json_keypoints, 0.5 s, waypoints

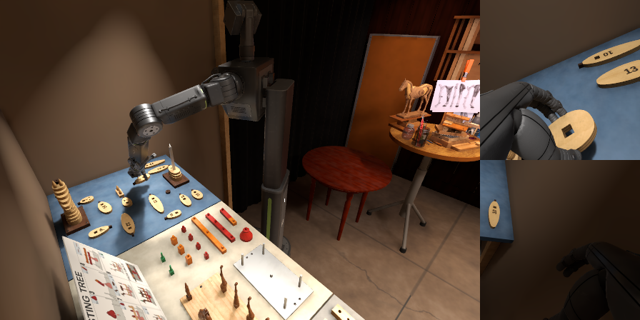R 440 -261 303, 0 0 -100, 96 30 0, 65, tips 12 0 104, 20 78 105, 6 78 106, -8 34 56, -18 33 50. L 530 283 68, -4 -24 -97, -98 21 -1, 40, tips 13 -12 104, 20 -65 105, 5 -64 105, -8 -33 50, -17 -33 45. Base. Camera -346 1079 789, 33 -80 -51, -93 -37 -2
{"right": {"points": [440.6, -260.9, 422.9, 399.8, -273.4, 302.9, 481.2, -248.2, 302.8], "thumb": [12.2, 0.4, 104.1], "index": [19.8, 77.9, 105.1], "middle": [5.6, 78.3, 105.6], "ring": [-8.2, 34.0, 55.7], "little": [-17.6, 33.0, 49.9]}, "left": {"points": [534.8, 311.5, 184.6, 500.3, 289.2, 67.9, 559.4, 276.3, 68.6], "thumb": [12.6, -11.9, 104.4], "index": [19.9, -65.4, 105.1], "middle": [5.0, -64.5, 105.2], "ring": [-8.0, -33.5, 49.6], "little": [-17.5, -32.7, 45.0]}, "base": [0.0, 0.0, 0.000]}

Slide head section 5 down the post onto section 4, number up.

{"right": {"points": [438.9, -260.8, 423.5, 398.3, -273.4, 303.4, 479.7, -248.1, 303.5], "thumb": [12.3, 0.4, 104.1], "middle": [5.6, 78.4, 105.5], "ring": [-8.2, 34.1, 55.7], "little": [-17.4, 32.9, 50.0]}, "left": {"points": [511.5, 252.6, 336.9, 473.9, 250.4, 220.7, 504.2, 216.3, 220.5], "thumb": [13.1, -22.2, 103.5], "index": [19.9, -59.4, 105.1], "middle": [5.1, -59.5, 104.2], "ring": [-9.0, -35.2, 47.2], "little": [-17.5, -33.6, 43.7]}}
